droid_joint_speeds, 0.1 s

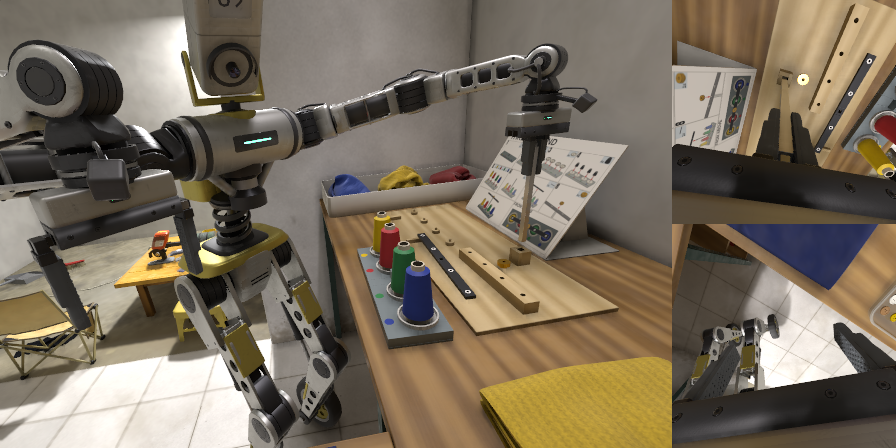R joints 146 84 -127 125 -75 102 -139, 310 -347 1037, 0 0 -100, 0 -100 0, 110. L joints 105 33 -103 43 -78 96 -32, 588 344 1038, 0 0 -100, -66 -75 0, 12. Torso joints 397. Base. Camera 681 -445 1208, -60 72 -35, 79 61 -9

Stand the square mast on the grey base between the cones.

[0.00, -0.01, 0.00, -0.01, 0.00, 0.00, 0.00, 0.00, 0.11, 0.39, 0.02, 1.09, 0.01, -0.08, 0.70, 1.00, 0.000, 0.000, 0.000, 0.00]
